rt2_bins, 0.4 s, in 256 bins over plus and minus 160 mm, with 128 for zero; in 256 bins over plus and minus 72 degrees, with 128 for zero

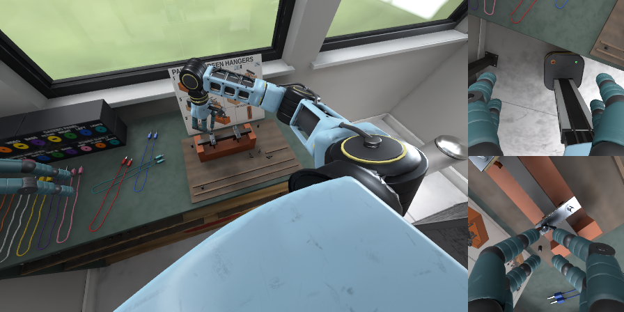R 524 -205 149, 0 0 -100, -54 84 0, 14, tips 19 -15 131, 19 15 131, -19 15 131, -19 -15 131. L 361 199 379, 0 0 -100, 0 -100 0, 112, tips 19 66 131, 19 -66 131, -19 -66 131, -19 66 131. Base. Head -36 58. Camera 109 -40 630, 42 -31 -85, -59 -81 0

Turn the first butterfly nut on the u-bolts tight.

0 117 132 116 128 128 207 224 128 128 128 128 128 128 128 128 128 128 128 128 128 128 128 128 128 128 0 128 128 128 128 128 128 128 128 128 128 128 128 128 128 128 128 128
